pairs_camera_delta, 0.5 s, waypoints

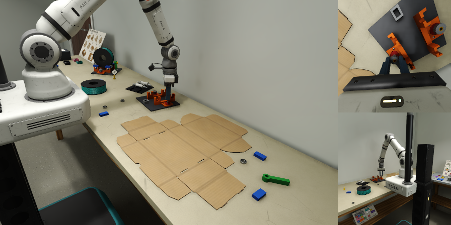R -6 -83 1066, -5 89 46, -5 -46 88, 23. Base. Camera 1294, 5 -89 -46

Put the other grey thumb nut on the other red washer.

position x=+0 y=+9 z=+5 grip=-23
